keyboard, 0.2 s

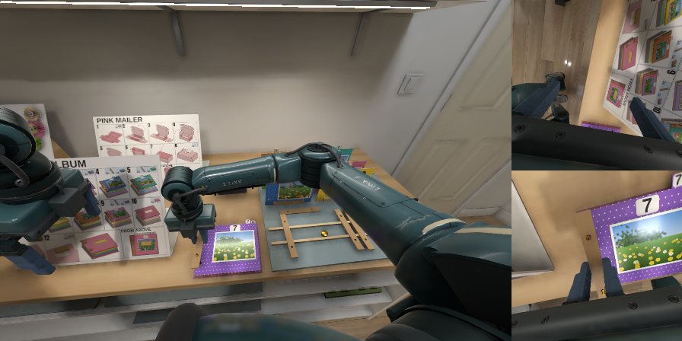R -159 449 269, 0 100 0, 100 0 7, 19. L -349 293 183, -18 98 -1, -7 -1 100, 108. Base. Camera 511, 0 61 80, 100 0 0

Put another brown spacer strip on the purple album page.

R> f5 x19
